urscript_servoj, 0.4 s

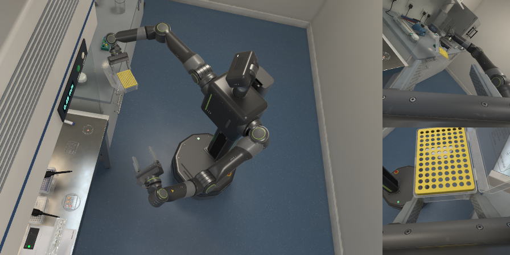R joints -9 91 69 143 -95 77, 377 -564 1013, 15 76 -64, 98 -20 -1, 77. L joints 72 10 52 -75 96 -24, 630 -24 1215, -29 -95 -6, -79 21 57, 80. Torso joints 678. Camera 964 391 2479, -41 -27 -87, -76 63 17
servoj([-0.1513, 1.5939, 1.2004, 2.5024, -1.6515, 1.3392]) # right
rq_move(76) # right
servoj([1.2494, 0.1724, 0.9090, -1.3145, 1.6682, -0.4130]) # left
rq_move(70) # left
set_torso([0.678])

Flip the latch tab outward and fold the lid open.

servoj([-0.1643, 1.5916, 1.1063, 2.4985, -1.4986, 1.4569]) # right
rq_move(100) # right
